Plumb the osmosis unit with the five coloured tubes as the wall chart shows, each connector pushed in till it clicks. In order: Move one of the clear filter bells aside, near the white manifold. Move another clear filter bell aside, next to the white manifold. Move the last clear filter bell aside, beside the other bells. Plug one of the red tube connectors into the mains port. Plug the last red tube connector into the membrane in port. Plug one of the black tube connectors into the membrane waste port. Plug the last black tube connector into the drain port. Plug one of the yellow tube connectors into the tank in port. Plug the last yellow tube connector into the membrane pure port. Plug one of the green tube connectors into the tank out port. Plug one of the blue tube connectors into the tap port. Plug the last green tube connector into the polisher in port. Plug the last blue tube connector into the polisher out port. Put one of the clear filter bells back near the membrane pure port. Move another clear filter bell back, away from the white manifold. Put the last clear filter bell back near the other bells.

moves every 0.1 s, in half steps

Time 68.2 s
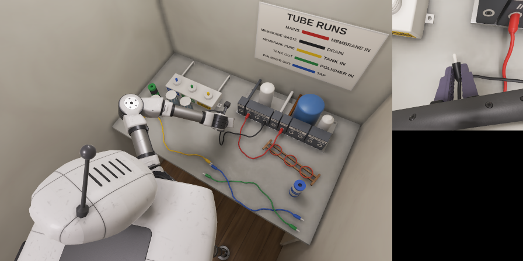C561 R496779409512587547597501475013e406688380

R587520532499556497500
R566524538499546497500
R544522534501530498500
R524518525500518500500
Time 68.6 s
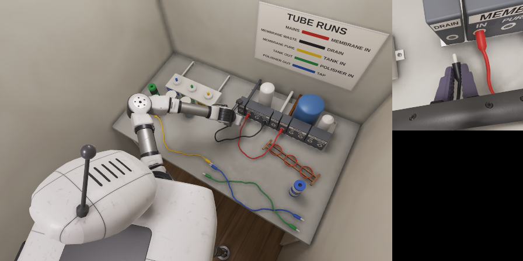C561 R509783416525587541585500448013e412693383

R509510513500508500500
hold
hold
R500500500500500500500
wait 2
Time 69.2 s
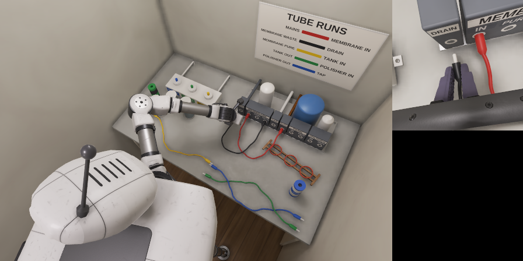C561 R510784417526588541584500446013e413694384

R502496505
R506494512500502500500
R508494515
R508494515500502500500
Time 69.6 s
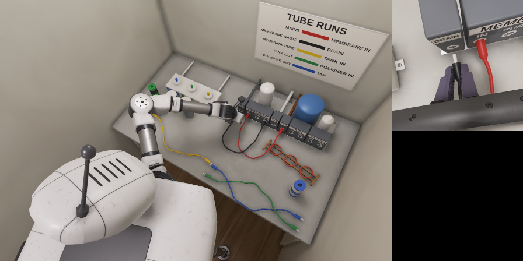C561 R511783420527588540583500445013e414694384

R508496515
R509498513
R509500513
R508500515
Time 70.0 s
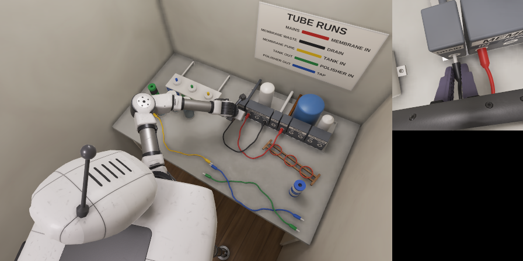C561 R513782422527588540583500444013e416694384

R509500518501500498500
R511502519e512500503
R514502522504500497500
R513502524
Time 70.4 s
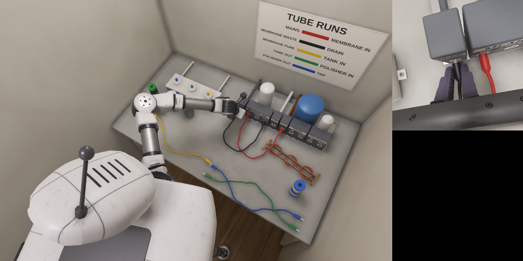C561 R514782424527588540583500444013e417694385

R517502530506500496500
R520502534
hold
hold
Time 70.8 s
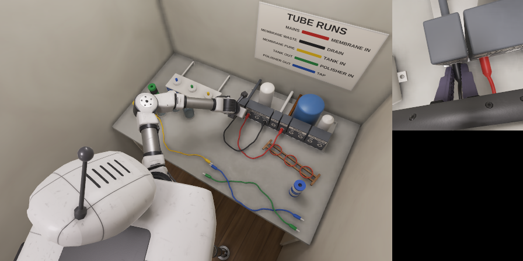C561 R515783425526588539583500444013e419695385

hold
R509500518506500496500
R506500512
R501500503504500497500
R497500496501500498500
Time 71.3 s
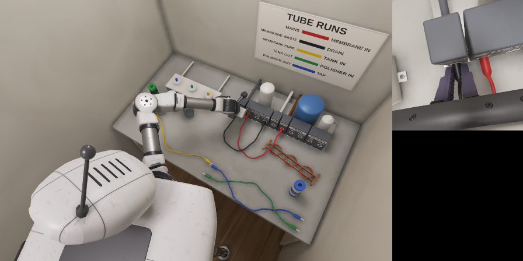C561 R515783425527588540583500444013e418694385

R498500495
hold
hold
R499500497500500500515
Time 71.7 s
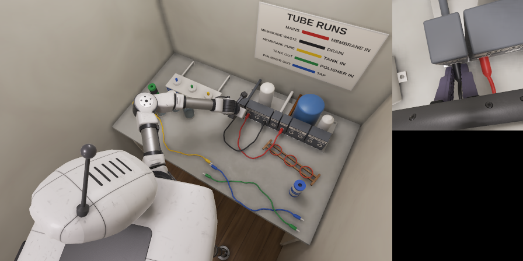C561 R515783425527588540583500444013e418695385

R502500501
hold
hold
hold
hold
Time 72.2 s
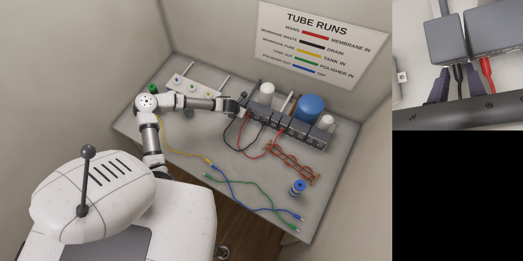C561 R515783425527588540583500444028e418695385

hold
R496488494500506500500
R490476484500512500500
R480464468500522500500
